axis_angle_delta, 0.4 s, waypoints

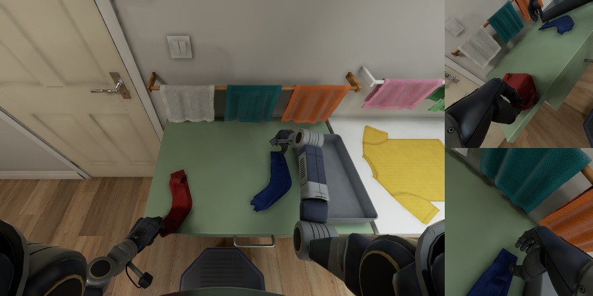R 579 -262 878, 0 0 -100, 100 5 0, 37, tips 15 21 124, 21 73 125, 4 73 125, -13 73 122, -28 76 109. L 232 226 845, 17 -7 -98, -91 37 -19, 0, tips 8 -48 120, 20 -52 125, 4 -59 127, -13 -49 122, -28 -51 109. Base. Head 0 55. Camera 104 0 1558, 57 0 -82, 0 -100 0

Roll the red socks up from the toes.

right position: 0.0 0.0 0.0; gripper: 3.7; thumb: 0.0 0.0 0.0; index: 0.0 -0.1 0.0; middle: 0.0 0.0 0.0; ring: 0.0 0.0 0.0; little: 0.0 -0.1 0.0
left position: 0.7 -0.3 0.5; rotation: 0.42 0.90 -0.13 15.1; thumb: 1.1 -2.3 -1.3; index: -0.1 1.7 -0.8; middle: 0.1 1.3 -0.7; ring: 0.0 0.0 0.0; little: 0.0 0.0 0.0
base: 0.0 0.0 0.0
